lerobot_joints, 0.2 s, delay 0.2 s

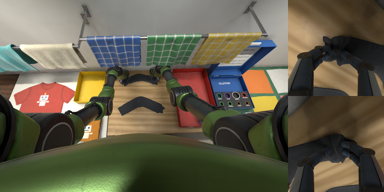R joints -8 30 37 41 -51 101, 621 -92 16, -1 -4 -100, -42 -91 4, 24, tips 0 -20 143, 12 22 146, -12 22 145. L joints 0 21 51 39 -58 103, 599 171 17, -2 4 -100, 51 -86 -4, 26, tips 0 21 144, 12 -22 147, -12 -23 147. Torso joints 756. Base. Head 0 69. Camera 87 0 956, 36 0 -93, 0 -100 0
{"right_j1.pos": -8.1, "right_j2.pos": 29.8, "right_j3.pos": 37.0, "right_j4.pos": 40.6, "right_j5.pos": -51.5, "right_j6.pos": 101.3, "right_grip.pos": 19, "right_thumb_x.pos": 0.0, "right_thumb_y.pos": -19.8, "right_thumb_z.pos": 143.1, "right_index_x.pos": 11.5, "right_index_y.pos": 21.7, "right_index_z.pos": 145.6, "right_middle_x.pos": -11.5, "right_middle_y.pos": 21.6, "right_middle_z.pos": 145.4, "left_j1.pos": 0.3, "left_j2.pos": 21.4, "left_j3.pos": 50.9, "left_j4.pos": 38.6, "left_j5.pos": -57.7, "left_j6.pos": 103.1, "left_grip.pos": 21, "left_thumb_x.pos": 0.0, "left_thumb_y.pos": 20.5, "left_thumb_z.pos": 144.2, "left_index_x.pos": 11.5, "left_index_y.pos": -22.4, "left_index_z.pos": 146.6, "left_middle_x.pos": -11.5, "left_middle_y.pos": -22.9, "left_middle_z.pos": 146.6, "t1.pos": 756.2, "forward.pos": 0.0, "left.pos": 0.0, "turn_left.pos": 0.0, "pan.pos": 0.0, "tilt.pos": 68.7}

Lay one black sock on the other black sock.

{"right_j1.pos": -8.6, "right_j2.pos": 30.5, "right_j3.pos": 35.4, "right_j4.pos": 40.7, "right_j5.pos": -50.6, "right_j6.pos": 101.1, "right_grip.pos": 0, "right_thumb_x.pos": 0.0, "right_thumb_y.pos": -2.7, "right_thumb_z.pos": 138.4, "right_index_x.pos": 11.5, "right_index_y.pos": 5.7, "right_index_z.pos": 141.6, "right_middle_x.pos": -11.5, "right_middle_y.pos": 5.7, "right_middle_z.pos": 141.5, "left_j1.pos": -0.2, "left_j2.pos": 21.8, "left_j3.pos": 50.0, "left_j4.pos": 38.6, "left_j5.pos": -57.2, "left_j6.pos": 103.3, "left_grip.pos": 0, "left_thumb_x.pos": 0.0, "left_thumb_y.pos": 2.9, "left_thumb_z.pos": 137.7, "left_index_x.pos": 11.5, "left_index_y.pos": -6.1, "left_index_z.pos": 141.4, "left_middle_x.pos": -11.5, "left_middle_y.pos": -6.5, "left_middle_z.pos": 141.5, "t1.pos": 755.6, "forward.pos": 0.0, "left.pos": 0.0, "turn_left.pos": 0.0, "pan.pos": 0.1, "tilt.pos": 68.6}
